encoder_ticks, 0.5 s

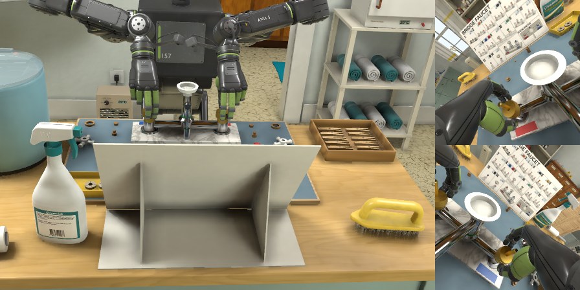R joints 125 34 -111 111 -100 67 -106, 492 -94 100, 0 0 -100, 100 10 0, 41, tips 14 18 124, 24 74 126, 6 75 125, -9 41 59, -22 41 53. L joints 125 34 -111 112 79 -73 85, 492 108 99, 0 -1 -100, -100 -10 0, 40, tips 15 -18 124, 24 -74 126, 5 -73 126, -10 -41 57, -22 -41 52. Torso joints 280. Base. Camera 1774 -72 744, -86 11 -50, 9 99 7
3467,2440,780,3314,913,2805,844,41,14,18,124,24,74,126,6,75,125,-9,41,59,-22,41,53,3465,2433,783,3320,2943,1217,3017,40,15,-18,124,24,-74,126,5,-73,126,-10,-41,57,-22,-41,52,280,0,0,2048

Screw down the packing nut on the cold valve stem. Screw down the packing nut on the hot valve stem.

3377,2540,857,3250,1110,2653,226,40,14,18,124,24,74,126,6,74,125,-10,40,65,-21,40,58,3478,2275,754,3203,3053,1001,3395,40,15,-19,124,24,-74,126,6,-73,126,-10,-40,65,-21,-39,59,281,0,0,2048
